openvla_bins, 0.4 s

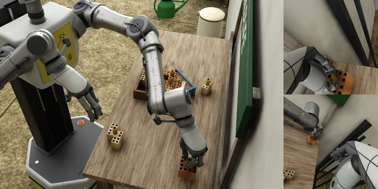R -186 34 946, 0 71 70, 82 40 -41, 104, tips 9 -10 133, 25 112 135, 7 113 135, -11 113 131. L 167 234 1042, 1 71 70, -53 -59 61, 11, tips 16 -35 135, 26 -63 136, 7 -63 135, -11 -40 67. Camera 994, -1 -72 -70

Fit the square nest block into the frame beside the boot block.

128 128 128 128 128 128 255 128 128 128 128 128 128 128 128 128 128 128 128 109 57 135 128 162 162 0 128 128 128 128 128 128 128 128 128 128 128 128
